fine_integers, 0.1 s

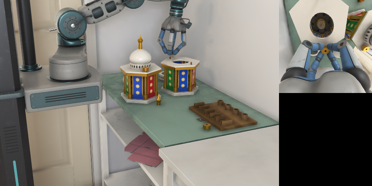R 567 213 932, -13 3 -99, -83 54 12, 20, tips 0 -19 157, 19 0 157, 0 19 157, -20 0 157. Base. Camera -173 -1286 1304, 34 88 -33, 93 -37 -1
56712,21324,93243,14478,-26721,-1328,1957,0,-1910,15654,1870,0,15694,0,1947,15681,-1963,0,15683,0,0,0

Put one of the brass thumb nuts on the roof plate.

56717,21339,92731,14490,-26723,-1320,482,0,-612,15023,-138,-100,14589,-100,-152,14580,224,-100,14485,11,0,-3
